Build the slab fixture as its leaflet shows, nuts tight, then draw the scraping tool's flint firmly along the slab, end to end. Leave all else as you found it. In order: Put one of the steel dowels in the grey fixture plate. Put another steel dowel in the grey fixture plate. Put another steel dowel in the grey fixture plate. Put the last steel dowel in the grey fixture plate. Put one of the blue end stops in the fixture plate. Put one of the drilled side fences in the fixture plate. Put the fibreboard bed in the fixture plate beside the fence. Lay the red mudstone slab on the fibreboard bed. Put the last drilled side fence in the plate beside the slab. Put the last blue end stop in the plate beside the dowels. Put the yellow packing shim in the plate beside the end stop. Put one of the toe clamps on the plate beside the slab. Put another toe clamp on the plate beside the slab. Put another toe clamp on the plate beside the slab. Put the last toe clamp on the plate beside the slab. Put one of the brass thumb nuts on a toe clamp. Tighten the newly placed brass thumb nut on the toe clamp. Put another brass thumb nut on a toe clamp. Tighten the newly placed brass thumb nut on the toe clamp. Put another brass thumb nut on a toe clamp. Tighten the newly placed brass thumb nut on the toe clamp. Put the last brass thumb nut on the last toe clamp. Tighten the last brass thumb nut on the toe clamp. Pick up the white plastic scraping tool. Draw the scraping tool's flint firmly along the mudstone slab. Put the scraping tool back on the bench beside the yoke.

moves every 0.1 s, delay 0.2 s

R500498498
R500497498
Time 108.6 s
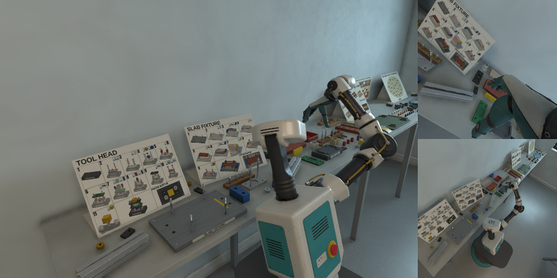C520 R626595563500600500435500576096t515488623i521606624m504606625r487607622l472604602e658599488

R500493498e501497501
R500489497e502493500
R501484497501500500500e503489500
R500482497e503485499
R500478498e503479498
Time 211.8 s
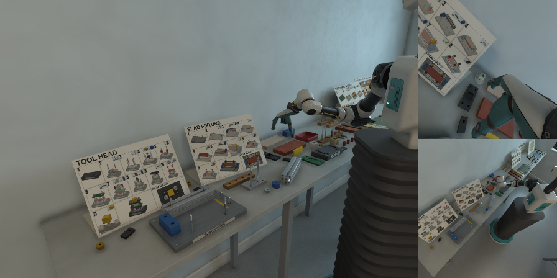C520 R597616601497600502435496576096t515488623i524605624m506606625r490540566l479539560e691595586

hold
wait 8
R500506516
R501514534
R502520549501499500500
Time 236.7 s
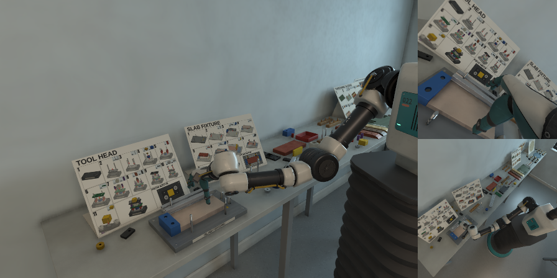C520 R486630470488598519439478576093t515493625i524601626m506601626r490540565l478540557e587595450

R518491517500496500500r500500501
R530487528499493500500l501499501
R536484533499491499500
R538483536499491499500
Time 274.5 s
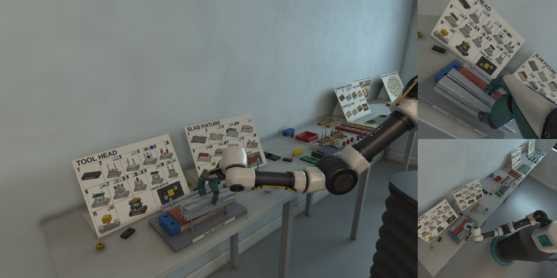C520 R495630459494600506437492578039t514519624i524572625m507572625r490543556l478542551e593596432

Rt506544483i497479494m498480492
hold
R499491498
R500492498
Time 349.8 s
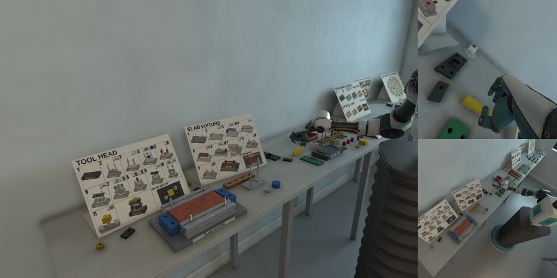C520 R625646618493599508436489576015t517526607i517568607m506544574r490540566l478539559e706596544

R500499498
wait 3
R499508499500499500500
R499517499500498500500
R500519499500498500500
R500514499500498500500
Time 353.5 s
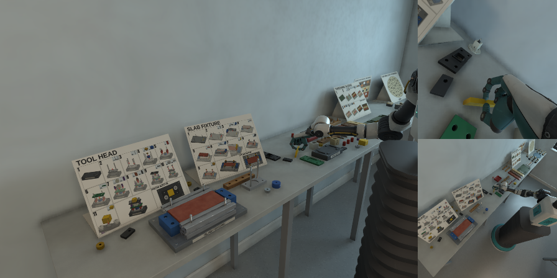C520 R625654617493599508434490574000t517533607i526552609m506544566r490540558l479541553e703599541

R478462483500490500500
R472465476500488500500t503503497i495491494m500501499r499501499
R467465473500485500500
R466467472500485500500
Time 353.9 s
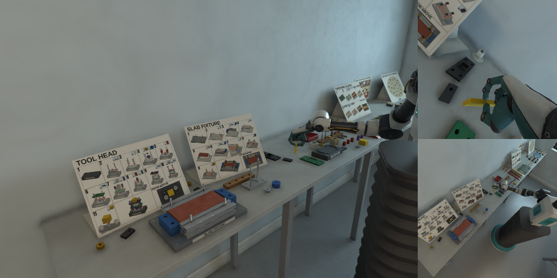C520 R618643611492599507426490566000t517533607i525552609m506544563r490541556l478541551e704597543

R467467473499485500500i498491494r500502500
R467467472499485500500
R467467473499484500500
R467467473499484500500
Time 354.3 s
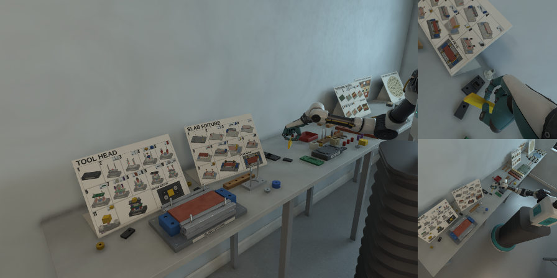C520 R605630600491599505414490549001t519533607i525552609m506545563r490543556l478541551e698598544

R468468474500485500500
R472472476500487500500
R482482484
R493491493499497501500
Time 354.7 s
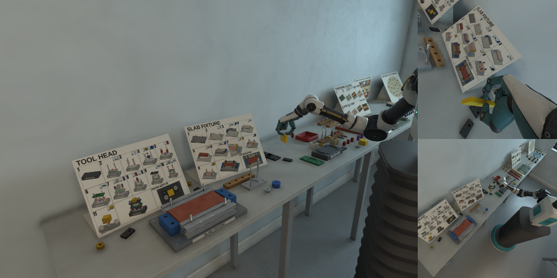C520 R593618589491600503405490531001t518533607i526552609m506545563r490543556l478541551e686598542

hold
hold
R501499498500500500500
R500498498 B502502504
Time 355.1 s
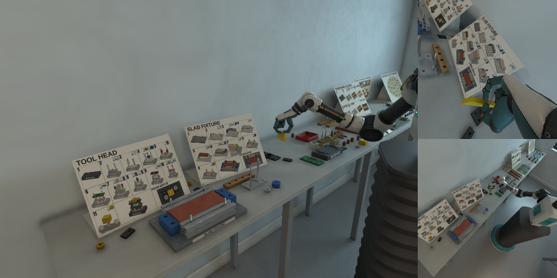C520 R592617588490599502405490528000t518533607i525551609m506545563r490543556l478541551e684598542

B507510517
B515520536
B521529551
B524534560
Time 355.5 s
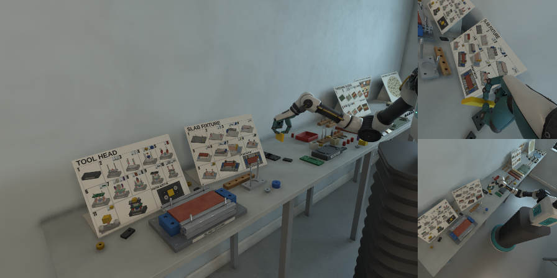C520 R586616584489599501404489525000t518533607i526552609m506545563r490543556l478541551e681598541

B525535563
B523531557
B517523542
B509513523
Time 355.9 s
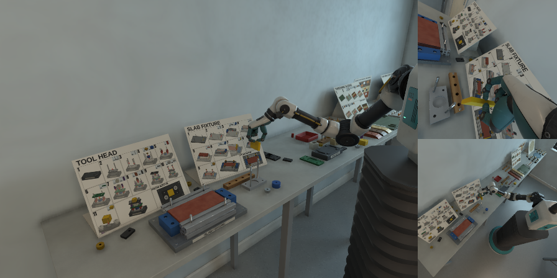C520 R543617552490600500401490507001t518533607i526552609m506545563r490543556l478541551e645598529

hold
hold
Rt502504497i495491494
hold
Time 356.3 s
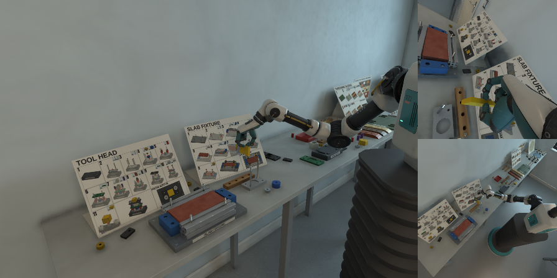C520 R537616545490599500401490503001t518533607i526552609m506545563r490543556l478541551e639598526

hold
hold
Ri499492494
hold
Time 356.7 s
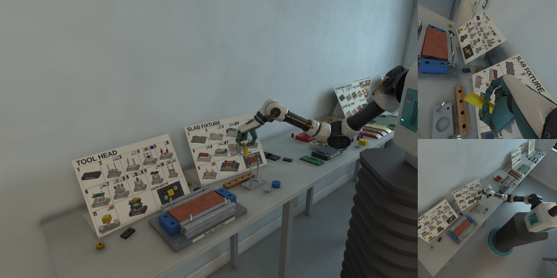C520 R537617545490599499401490503001t519533607i521553609m506545563r490543556l478541551e638598525

hold
hold
R499499496
R492502485500496500500
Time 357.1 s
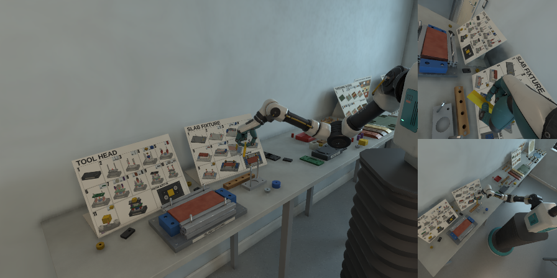C520 R538617546490599499401490503001t520533607i519553609m506545563r490543556l478541551e638598525

R484505473500492500500
R477509463500489500500
R473511457500487500500
R471512454500486500500
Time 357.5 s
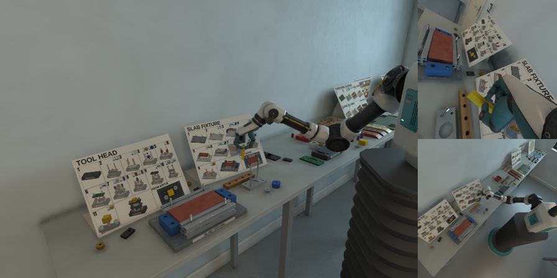C520 R533619537490599498401490494001t520533607i519553609m506545563r490543556l478541551e632601518

R471511454500486500500
R471511454500486500500
R471511453500486500500t499503497i502492495
R472511454500486500500
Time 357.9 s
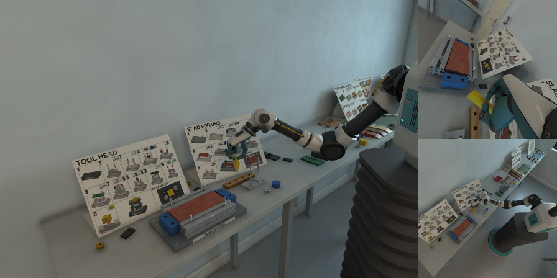C520 R523624521491600496403490478001t520533607i519553609m506545563r490543556l478541551e623603507

R472511454500486501500
R473511456500487501500
R475511460500488500500
R481512468500491500500
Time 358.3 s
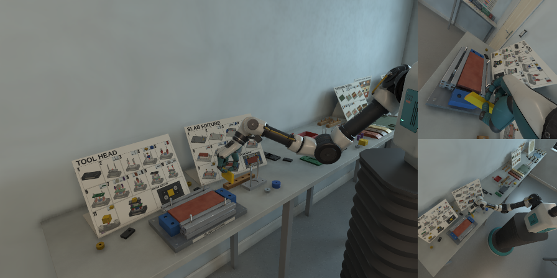C520 R512629502492599494409490459001t519533607i521553609m506545563r490543556l478541551e612600493

R486512476500493501500
R494508486
hold
R501498498
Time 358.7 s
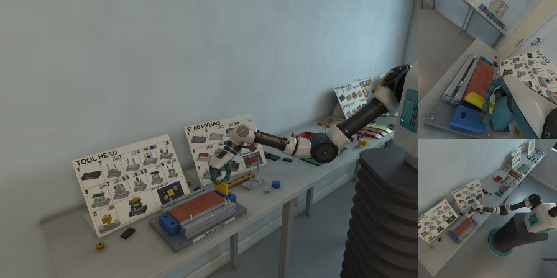C520 R505635490493599493415490448001t519533607i521553609m506545563r490543556l478541551e604596485

R501498499
hold
R501500500501498500500
R501504501501495500500
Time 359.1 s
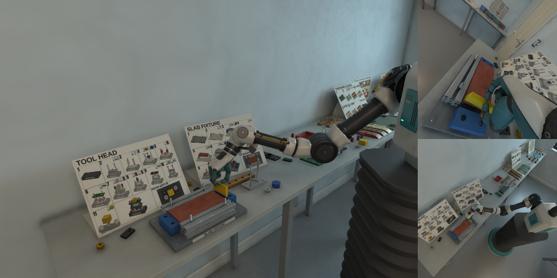C520 R505635490492599493415490448001t519533607i521553609m506545563r490543556l478541551e604595484

R502505501501494501500
R502503500
Ri500491494
R501498499
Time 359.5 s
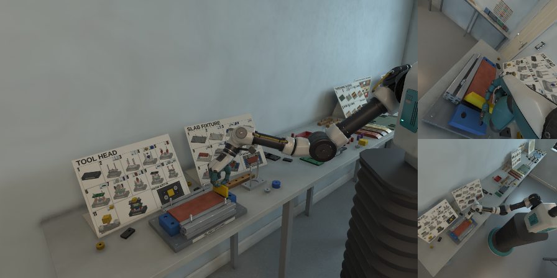C520 R505637490492599494418490443001t519533607i521553609m506545563r490543556l478541551e603594486

hold
hold
R500500498
R500502497500500499500
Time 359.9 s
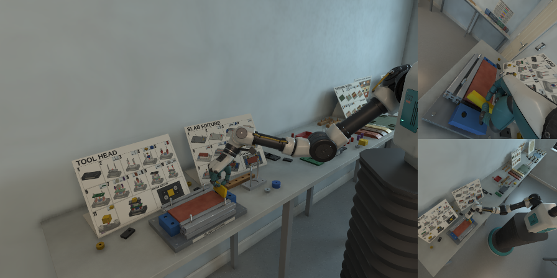C520 R505637490492599494418490443001t519533607i519553609m506545563r490543556l478541551e603595486

R500504497
R501505498
R501498499
Rt498503497
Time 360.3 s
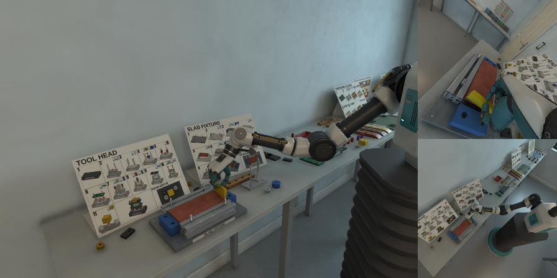C520 R505638490492600494418490443001t520533607i519553609m506545563r490543556l478541551e603594485

hold
hold
hold
hold
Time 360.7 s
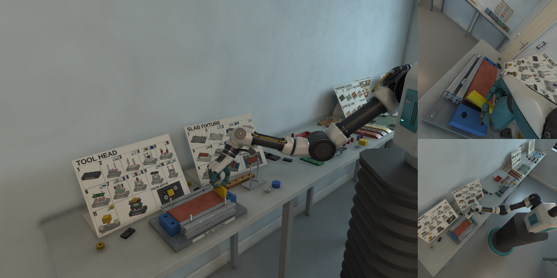C520 R505638490493600494418490443001t519533607i519553609m506545563r490543556l478541551e602594486

R501497498500500501500
R501496498
R502496498
R504496499
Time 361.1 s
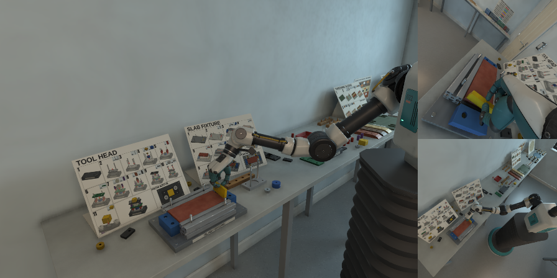C520 R505638490492599494418490443001t519533607i519553609m506545563r490543556l478541551e603594486

hold
hold
hold
Rt497503498
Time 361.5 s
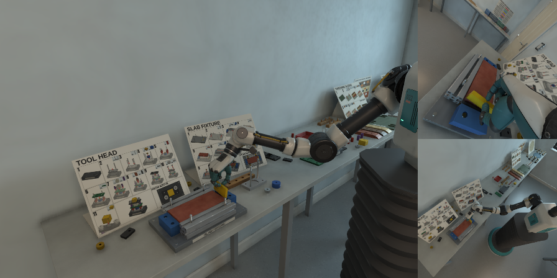C520 R506637490492599494418490443001t519533607i519553609m506545563r490543556l478541551e604595486

R501500499
R501503499
R501504499
R501504498
R500504499
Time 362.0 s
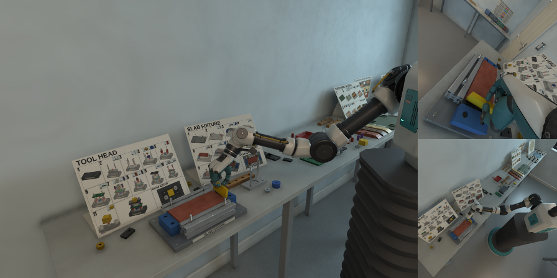C520 R506638490492599494418490443001t518533607i519553609m506545563r490543556l478541551e604595486

R501504498
R501504499
R501504499
R501504499500501501500
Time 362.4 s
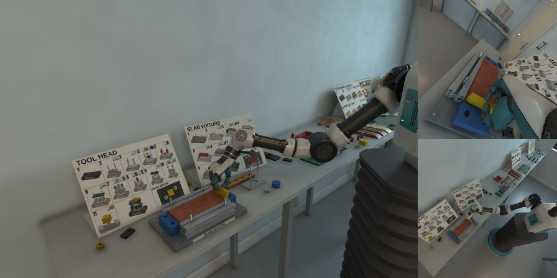C520 R506640490492599494418490443001t517533607i519553609m506545563r490543556l478541551e604595486

R500503499
R501504499
R500503498
R501504499
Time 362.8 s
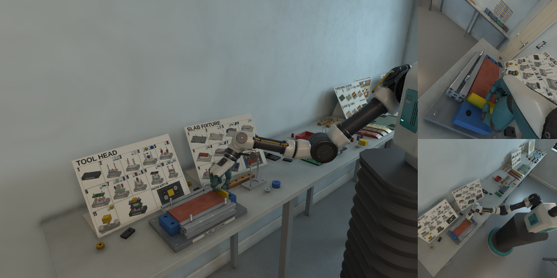C520 R506642490491599494418489444001t517533607i519553609m506545563r490543556l478541551e604596485

R501504499
R501504499
R501503499
R501503499
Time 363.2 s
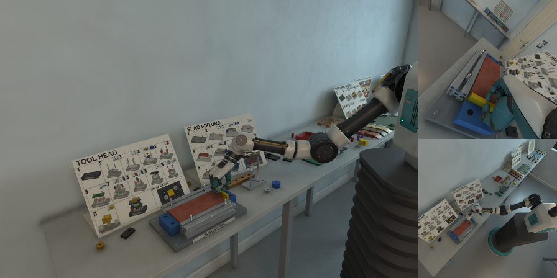C520 R506645490491599494418489444001t517533607i519553609m506545563r490543556l478541551e604596485

R501503499
R501502499
hold
hold
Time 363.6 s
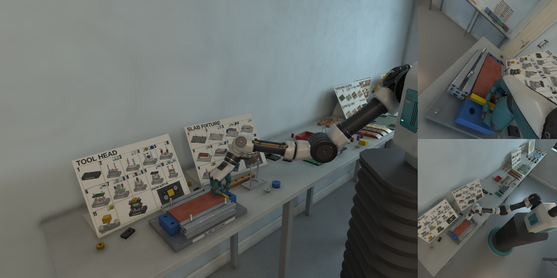C520 R506647490491599493418489444001t517533607i519553609m506545563r490543556l478541551e604595485

Rt500501499i501495497
Rt499500500i500499500
Rt500498500i500502500
Rt500496500i499505500
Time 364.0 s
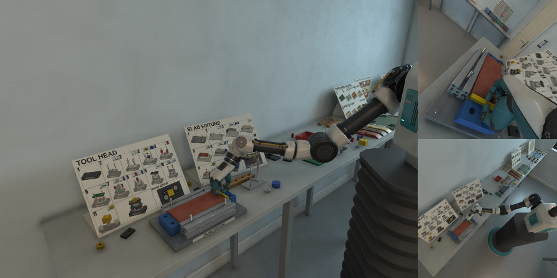C520 R506647490491599493418489444001t517533607i519553609m506545563r490543556l478541551e604595486

Rt500491500i498514499m500500502r500499502l500499501
Rt500496500i498515500m500499507r500498505l500499504
R501499498t501501499i499512499m500499509r500499504l500499503
Ri499506499m500499507r500497504l501499505
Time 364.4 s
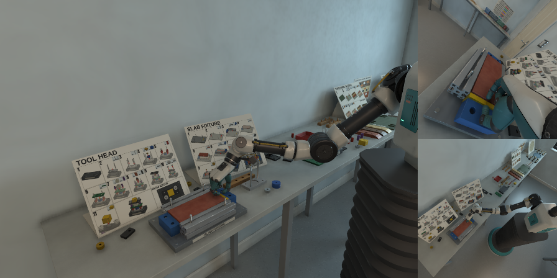C520 R506647490491599493418489444014t517525608i518564608m506544565r490542558l478541553e604595486

Ri500501500m500500505r500498504l501499504
Ri500497500l501499504
Ri501495501m500500502l500500502
Rr500500502
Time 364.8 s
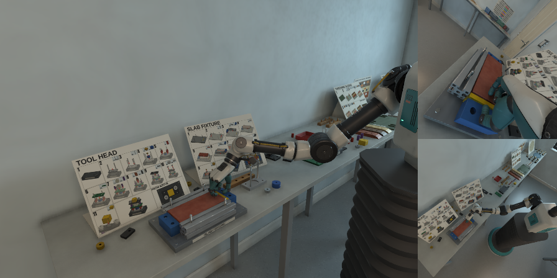C520 R506647490491599494418489444012t518529607i517569607m506543573r490540563l479539558e604595485

Ri500498500l500500501
R501495499i500499500
R501481499r500501501
R501466499
